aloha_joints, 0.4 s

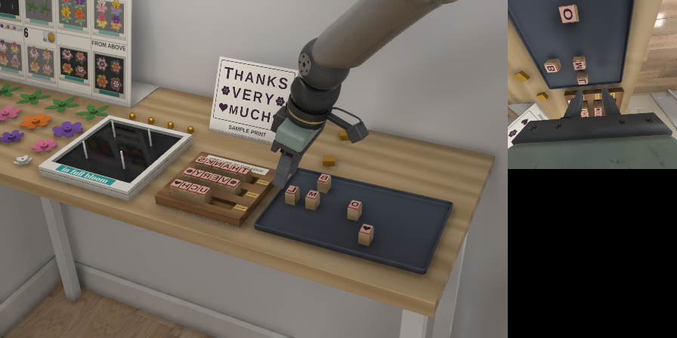R joints 4 34 -15 101 26 31 -36, 611 -139 75, 30 0 -95, 0 100 0, 35. Torso joints 470. Base. Camera 204 720 705, 40 -74 -55, -89 -45 -4
[0.073, 0.602, -0.258, 1.768, 0.449, 0.535, -0.630, 0.32, 0.470, 0.000, 0.000, 0.000]

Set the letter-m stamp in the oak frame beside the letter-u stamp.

[0.165, 0.545, -0.207, 1.911, 0.479, 0.452, -0.745, 0.32, 0.470, 0.000, 0.000, 0.000]
